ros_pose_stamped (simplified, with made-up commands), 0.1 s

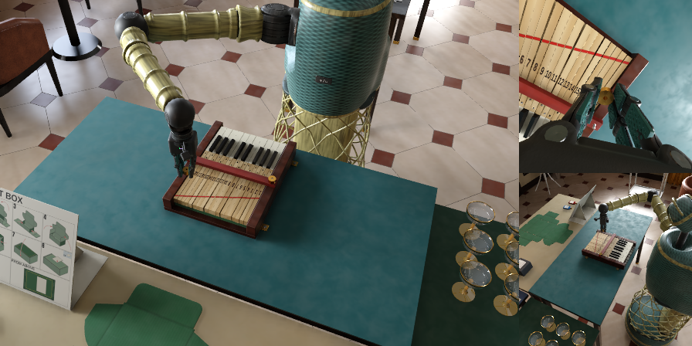R 685 -347 930, 1 -1 -100, 21 -98 1, 22. Base. Camera 1642 158 2050, -66 -18 -73, -28 96 2
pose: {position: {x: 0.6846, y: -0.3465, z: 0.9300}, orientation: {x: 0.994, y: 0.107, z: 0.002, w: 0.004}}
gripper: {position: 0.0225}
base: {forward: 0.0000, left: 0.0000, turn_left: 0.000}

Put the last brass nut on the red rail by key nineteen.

pose: {position: {x: 0.6296, y: -0.3594, z: 0.9286}, orientation: {x: 0.986, y: 0.168, z: -0.003, w: 0.000}}
gripper: {position: 0.0148}
base: {forward: -0.0001, left: 0.0000, turn_left: 0.000}
